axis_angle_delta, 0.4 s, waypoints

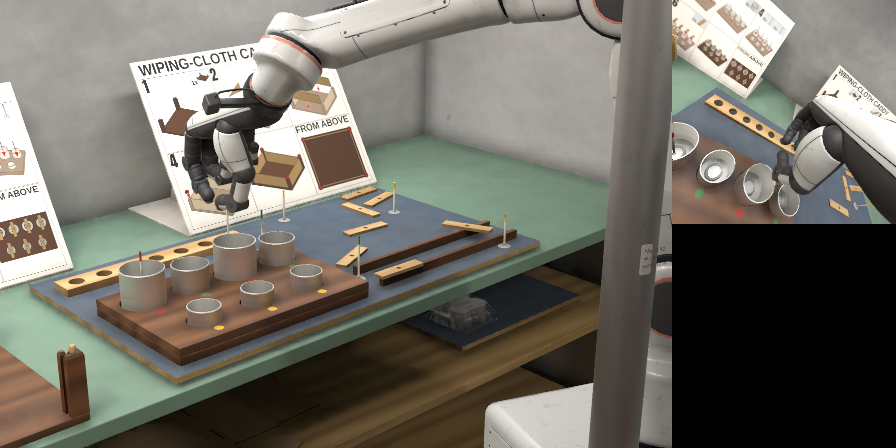R 521 443 918, 10 4 -99, 94 33 11, 3, tips 24 49 154, 25 85 157, 9 61 105, -14 57 94, -30 56 85. Base. Camera -908 773 1413, 89 -32 -34, -34 -94 -1

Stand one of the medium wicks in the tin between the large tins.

position: 5.5 -6.8 -1.5; rotation: -0.06 -0.18 -0.98 2.7; gripper: 0.3; thumb: 0.0 0.0 0.0; index: 0.0 -0.1 0.0; middle: 0.0 0.0 0.0; little: 0.0 0.0 0.0
base: 0.1 0.1 0.0
